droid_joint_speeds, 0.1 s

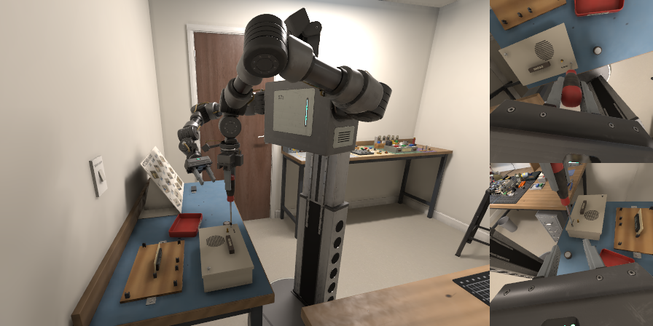R joints 76 60 -104 113 -26 23 -130, 425 -181 202, -6 84 -54, 100 7 -1, 44. L joints 111 -5 -116 111 -57 9 -28, 412 -5 236, 1 -1 -100, -78 -63 0, 29. Torso joints 887. Base. Camera 762 637 518, -52 -81 -27, -84 54 0

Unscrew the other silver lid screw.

[-0.01, -0.01, 0.00, -0.01, 0.00, -0.01, 0.00, 0.60, -0.16, 0.08, 0.19, -0.02, -0.25, -0.08, 2.19, 1.00, 0.005, 0.000, 0.000, 0.00]
